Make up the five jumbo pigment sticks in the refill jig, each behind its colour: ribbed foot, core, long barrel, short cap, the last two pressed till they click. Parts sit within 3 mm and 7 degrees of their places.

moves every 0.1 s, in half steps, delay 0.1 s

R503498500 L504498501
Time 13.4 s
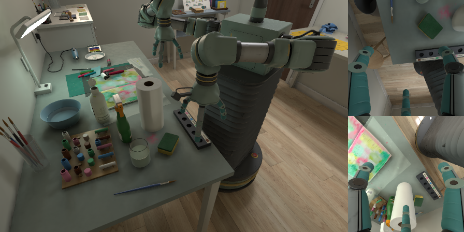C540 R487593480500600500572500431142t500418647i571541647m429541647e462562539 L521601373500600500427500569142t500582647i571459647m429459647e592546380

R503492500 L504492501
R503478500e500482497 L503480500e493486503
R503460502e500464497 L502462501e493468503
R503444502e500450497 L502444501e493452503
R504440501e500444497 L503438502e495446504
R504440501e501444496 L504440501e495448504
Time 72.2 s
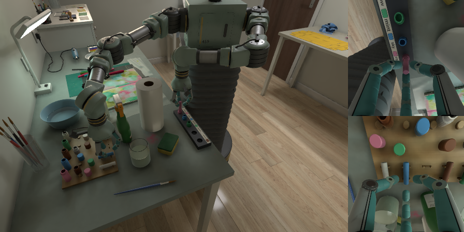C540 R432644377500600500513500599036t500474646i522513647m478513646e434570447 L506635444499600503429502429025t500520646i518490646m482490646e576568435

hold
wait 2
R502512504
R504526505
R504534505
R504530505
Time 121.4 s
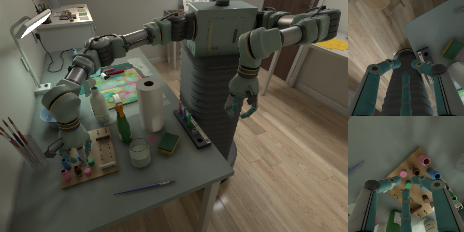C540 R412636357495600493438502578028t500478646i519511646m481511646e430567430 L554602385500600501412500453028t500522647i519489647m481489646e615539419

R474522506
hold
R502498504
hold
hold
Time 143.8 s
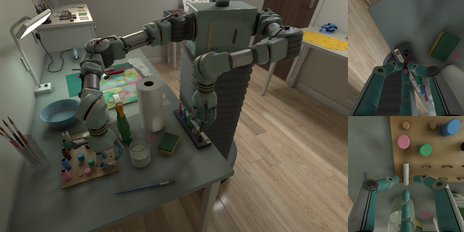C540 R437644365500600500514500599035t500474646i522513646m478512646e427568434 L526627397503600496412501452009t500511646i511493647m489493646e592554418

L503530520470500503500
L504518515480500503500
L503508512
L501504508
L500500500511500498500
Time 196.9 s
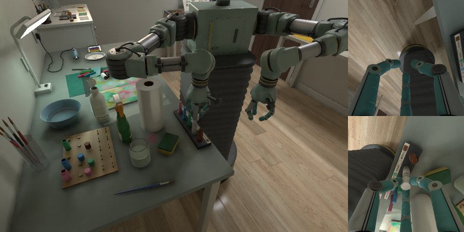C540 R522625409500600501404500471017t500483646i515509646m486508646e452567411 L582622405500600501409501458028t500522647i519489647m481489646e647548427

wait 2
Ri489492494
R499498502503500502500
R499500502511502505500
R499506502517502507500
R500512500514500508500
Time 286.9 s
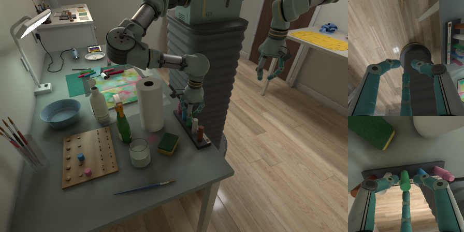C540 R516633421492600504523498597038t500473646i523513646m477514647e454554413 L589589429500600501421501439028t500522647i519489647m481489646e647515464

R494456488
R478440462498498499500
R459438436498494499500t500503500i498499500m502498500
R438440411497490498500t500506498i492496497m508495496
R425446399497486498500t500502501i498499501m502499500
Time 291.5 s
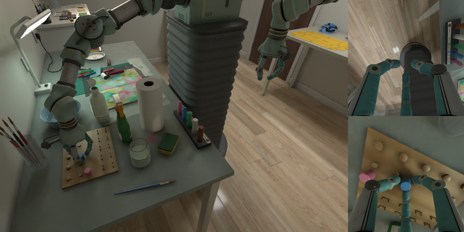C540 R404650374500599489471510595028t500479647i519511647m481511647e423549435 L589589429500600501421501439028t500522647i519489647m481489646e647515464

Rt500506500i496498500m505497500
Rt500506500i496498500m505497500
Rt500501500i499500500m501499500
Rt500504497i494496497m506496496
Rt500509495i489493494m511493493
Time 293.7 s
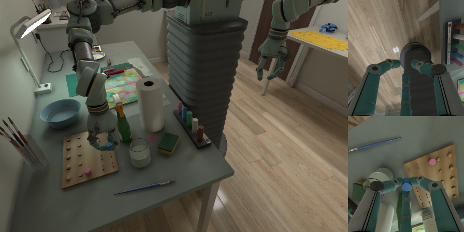C540 R444623365501600494409503542017t500485646i515509646m486509646e423535430 L589589429500600501421501439028t500522647i519489647m481489646e647515464

R629482560505408503500
R625488572506406502500e522490476
R617494584506406499500e521490478
R610498594506408499500
R601502602504410498500
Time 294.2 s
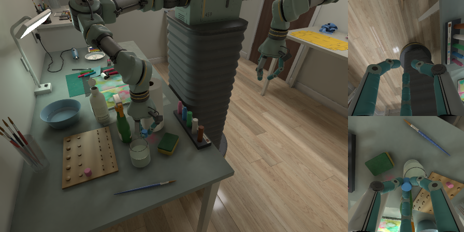C540 R477619381501600499408501461017t500485646i515509646m486509646e428532425 L589589429500600501421501439028t500522647i519489647m481489646e647515464

R597506609504412498500
R589508613504416498500
R583508618504420498500
R576508621505426496500
R569510621505434496500
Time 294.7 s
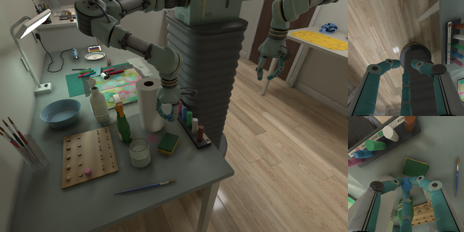C540 R496621404501600502449502414017t500485646i515509646m486509646e433534421 L589589429500600501421501439028t500522647i519489647m481489646e647515464

R557510612502444497500
R548510601502456497500
R535510582502472497500
R525512562501486498500
R513508537i486493492
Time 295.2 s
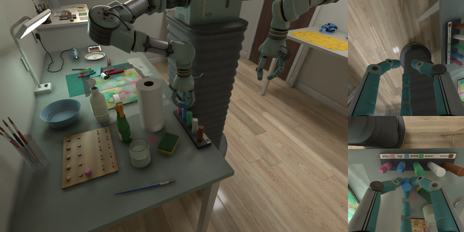C540 R509624429502600505489505401017t500485646i515509646m486509646e444539414 L589589429500600501421501439028t500522647i519489647m481489646e647515464

hold
hold
hold
hold
hold
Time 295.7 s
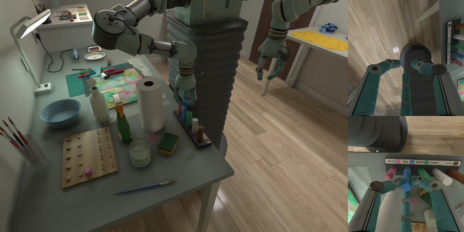C540 R511625433502600505491505401017t500485646i515509646m485508646e446541413 L589589429500600501421501439028t500522647i519489647m481489646e647515464

R502498501
R500500500
Ri488492493
R500498503
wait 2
R504500505503500510500
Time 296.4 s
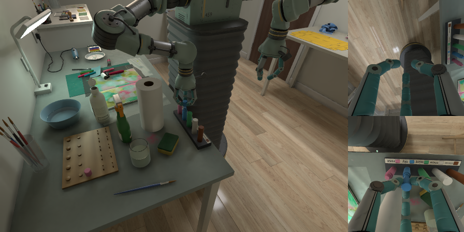C540 R511626433502600505491505401017t500485646i515509646m485508646e446541413 L589589429500600501421501439028t500522647i519489647m481489646e647515464

R508506506505500521500
R508512506502498521500
R508514503500500517500
R507516505494500518500
R508516506491500526500
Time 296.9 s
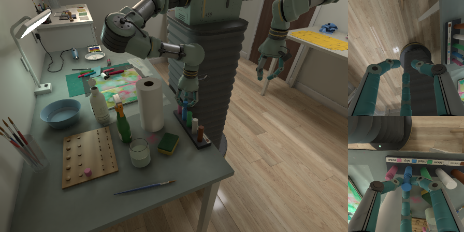C540 R511628433491599507491506401017t500485646i515509646m485508646e455542409 L589589429500600501421501439028t500522647i519489647m481489646e647515464

R510512507488500531500
R513506507488500531500
R511506505490500527500
R509506504495500521500
R499504502496500512500
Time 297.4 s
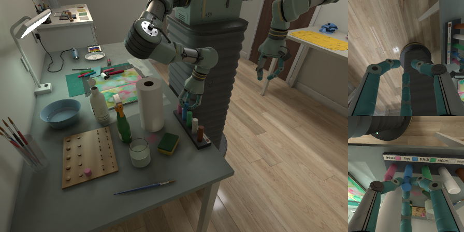C540 R513631434468595499491496401017t500485646i515509646m485508646e479545403 L589589429500600501421500439028t500522647i519489647m481489646e647515464

R492500501499500502500
R486498500504500488500
R486498500509500474500
R488498499513500465500
R493498500512500462500
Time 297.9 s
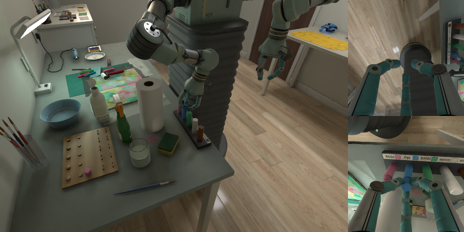C540 R512632434471596501490498400017t500485646i515509646m485508646e473545404 L589589429500600501421500439028t500522647i519489647m481489646e647515464

R496500499509500470500
R499500502506500477500
hold
hold
hold
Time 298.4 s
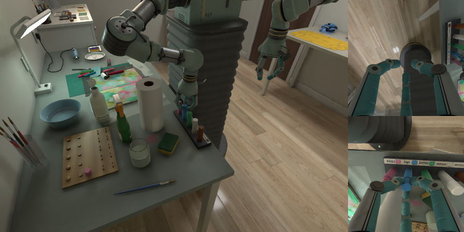C540 R511632433493599508491507401017t500485646i515509646m485508646e454545410 L588589429500600501421501439028t500522647i519489647m481489646e647515464

hold
R500498503
hold
hold
hold
R501500506
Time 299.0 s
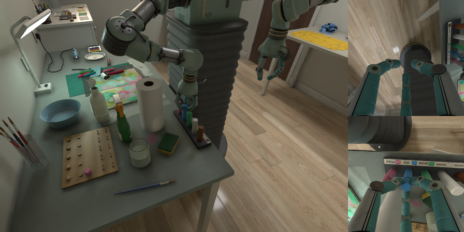C540 R511632433493599508491507401017t500485646i515509646m485508646e454545410 L589589429500600501421501439028t500522647i519489647m481489646e647515464

hold
hold
hold
R500502503t500514493i483490491m518491490
R500510503t500524485i471483479m530484478
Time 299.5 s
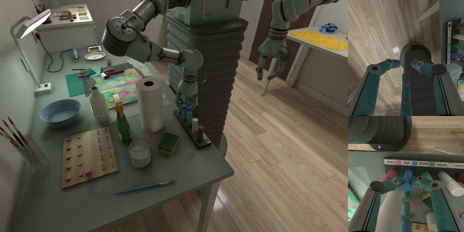C540 R511633434493599508491507401017t500485646i515509646m485508646e455545410 L589589429500600501421501439028t500522647i519489647m481489646e647515464

R500514503t500533476i462478465m539479464
R500518503m539478464
R499522502
R499524502m538477464
R498524503
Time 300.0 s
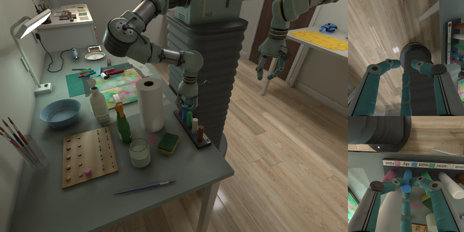C540 R512634434493600507491507401015t500487645i513509644m486508645e455546410 L589589429500600501421500439028t500522647i519489647m481489646e647515464

hold
hold
hold
R496512502
R496504502
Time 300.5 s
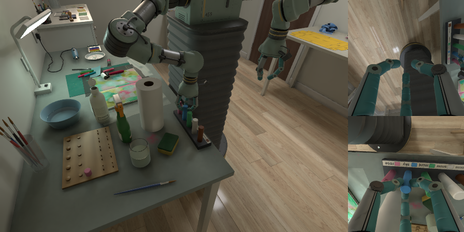C540 R512635434493600507491507401015t500486645i512510643m484506645e455547410 L589589429500600501421500439028t500522647i519489647m481489646e647515464

R496498502
R498492503t500525484i472481479m533484476
R498492503t500509496i489493495m513494494
Rt500499500i500499500m500500499
R499494504t500498500i501500500m499500500
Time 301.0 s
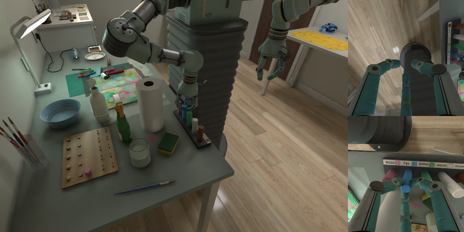C540 R511634433493599508491507401017t500485646i512511644m483507646e455546410 L589589428500600501421501439028t500522647i519489647m481489646e647515464

Rt500497499i502501499m499501499
Rt500497499i503502499m498502499
Rt500491500i509503501m495505500
Ri510503502m495505500
Rt500494501i506501502m497504501
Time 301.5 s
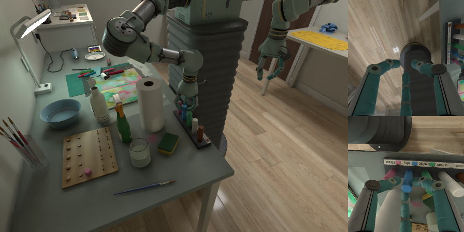C540 R511633434493599508491507401030t500477645i518513644m479510646e455546410 L589589429500600501421501439028t500522647i519489647m481489646e647515464

Ri503500502
Rt500499501
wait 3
R500480500
R495460494
R481452469498504499500
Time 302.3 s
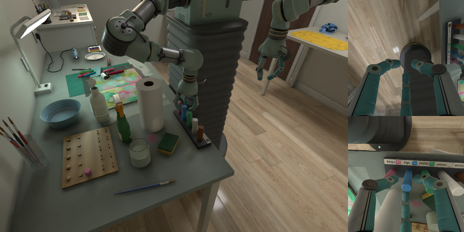C540 R511631433493599508491507401038t500473647i523514647m477513646e454545410 L589589429500600501421501439028t500522647i519489647m481489646e647515464

R466456441497510500500t500503500i498498500m503499500
R446462414494516501500t500506498i493496497m507497498
R433464398493520503500t500502500i498499500m502499500
R420466391490524503500
R415470392490526503500
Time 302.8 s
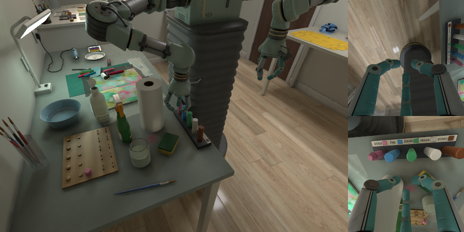C540 R500622416493600505480504402030t500477646i520511646m480511646e442535415 L589589429500600501421501439028t500522647i519489647m481489646e647515464

R410476396489528502500
R406480398489528502500e454480536
R401486402486530502500e462482532
R397492407486532502500e470490528
R394498412487532501500
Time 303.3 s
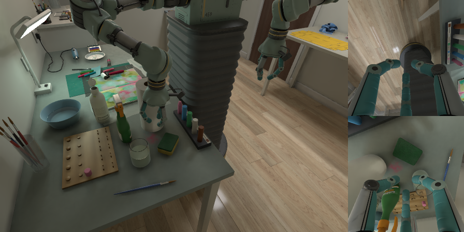C540 R478618391493600498458495409032t500476647i521512647m479512646e429529424 L589589429500600501421501439028t500522647i519489647m481489646e647515464

R389504415487532501500
R384512422487530501500
R382520428487530501500
R383528433488530499500
R381536439488528499500
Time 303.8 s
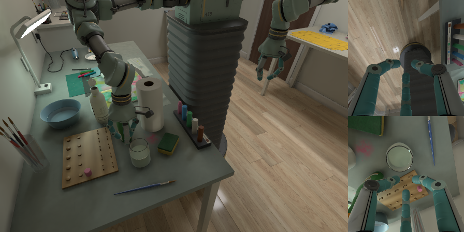C540 R448622369492599490435487425032t500476647i521512647m479512646e423531430 L589589429500600501421501439028t500522647i519489647m481489646e647515464

R384546449488526499500
R388554457488524499500
R401560466490520497500
R417560475491514499500
R438556483494510501500
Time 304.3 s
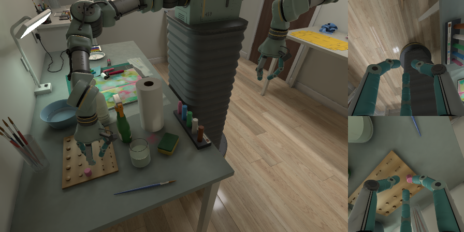C540 R425634359491599485423484438032t500476647i521512647m479512646e425537429 L589589429500600501421501439028t500522647i519489647m481489646e647515464

R460548491
R481528496497502500500
hold
hold
hold
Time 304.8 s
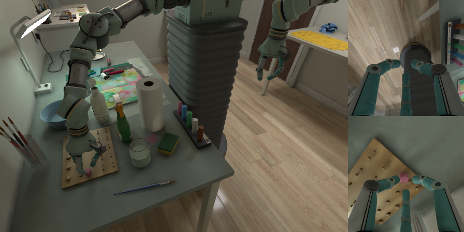C540 R418642356491598483421483441032t500476647i521512647m479512646e431545426 L589589429500600501421501439028t500522647i519489647m481489646e647515464

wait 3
R503494502
hold
hold
R502494504
hold
hold
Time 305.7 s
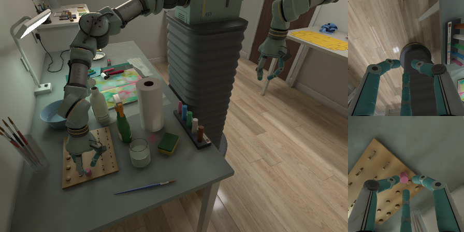C540 R418642356491598483421483441032t500476647i521512647m479512646e430545426 L589589429500600501421501439028t500522647i519489647m481489646e647515464

R501512506
R499528504
R502536504
R503530502
R502518504500500500500
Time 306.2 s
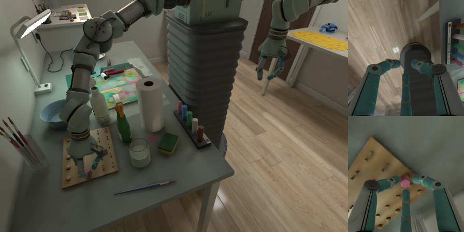C540 R418648356491598483421483441032t500476647i521512647m479512646e434550424 L589589429500600501421501439028t500522647i519489647m481489646e647515464

hold
hold
Rt500504500i496498500m503498500
Rt500505500i495497500m504498500
Rt500505500m504498500
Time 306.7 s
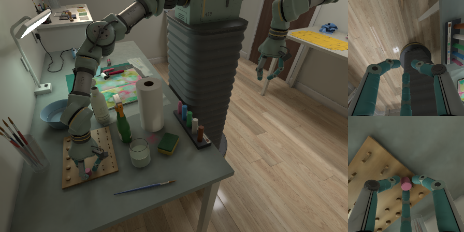C540 R418649356491598484421483441027t500479647i518511647m481511646e435552424 L589589429500600501421501439028t500522647i519489647m481489646e647515464

Rt500505500i495497500m504498500
Rt500505500i495497500m504498500
Rt500503500i499499500m504497500
Rt500503498i496497497m504498498
Rt500507496i490494494m509495495
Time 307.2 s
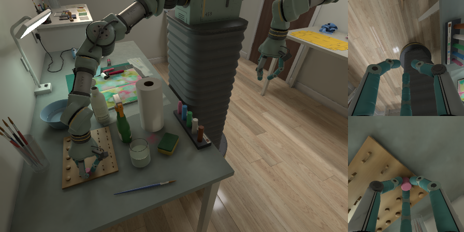C540 R418649356491598484421483441020t500483647i516509648m484509647e435551424 L589589429500600501421501439028t500522647i519489647m481489646e647515464

Rt500510495i487493493m512493493
Rt500508496i490495495m509494495
hold
Rm508495496
Rt500507497
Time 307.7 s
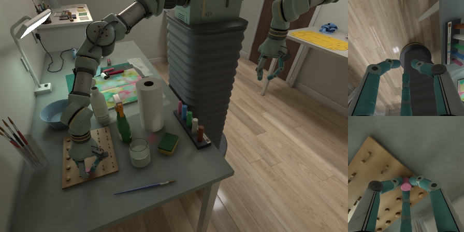C540 R418650356491598484421483441018t500483646i514508646m485509646e435552424 L589589429500600501421501439028t500522647i519489647m481489646e647515464

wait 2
R502472501
R502448501
R500420503
R501410506
R501414506
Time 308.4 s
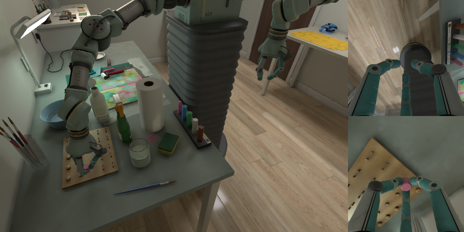C540 R418640356491598483421483441018t500483646i514508646m485509646e429542427 L589589429500600501421501439028t500522647i519489647m481489646e647515464

R503432507
R502460504
hold
hold
hold
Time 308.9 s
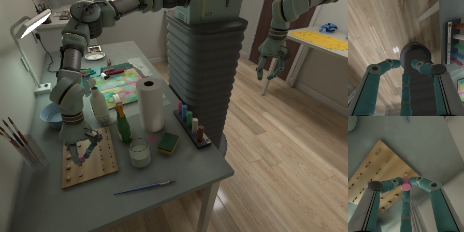C540 R418629357491598484421483441018t500483646i514508646m485509646e425537429 L589589429500600501421501439028t500522647i519489647m481489646e647515464

R502496504
B499500500
B490500500
B475499501
B461499502
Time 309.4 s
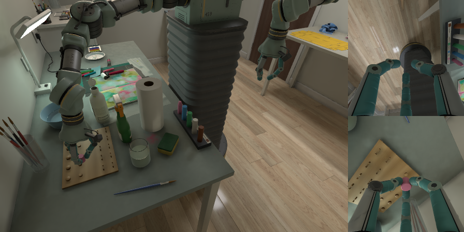C540 R418630357491598484421483441018t500483646i514508646m485509646e425537430 L588589429500600501421501439028t500522647i519489647m481489646e647515466

Rm508494495 B454499502
B457499501
B468499501
hold
hold
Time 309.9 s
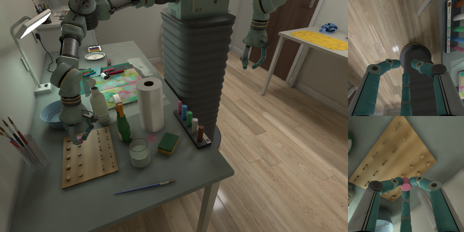C540 R408628378491598482421483441018t500483646i514508646m485509646e416537449 L578588452501600500421500439028t500522647i519489647m481489646e639515485

hold
hold
hold
hold
hold
